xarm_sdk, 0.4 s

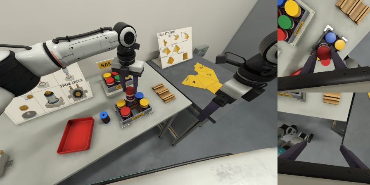R 290 -350 179, 0 0 -100, 32 -95 0, 128. L 487 -28 158, 0 0 -100, -45 -89 0, 50. Base. Camera 148 -14 516, 65 -12 -75, -18 -98 0
right.set_servo_cartesian([289.9, -349.6, 178.8, 179.8, 0.0, 18.5])
right.set_gripper_position(847)
left.set_servo_cartesian([486.6, -28.0, 157.6, -179.8, 0.1, -26.5])
left.set_gripper_position(334)
base.move(0.0, 0.0, 0.0)

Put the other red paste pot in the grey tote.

right.set_servo_cartesian([289.6, -349.5, 179.1, 179.8, 0.0, 18.5])
right.set_gripper_position(850)
left.set_servo_cartesian([487.2, -28.4, 141.1, -180.0, -0.1, -26.6])
left.set_gripper_position(269)
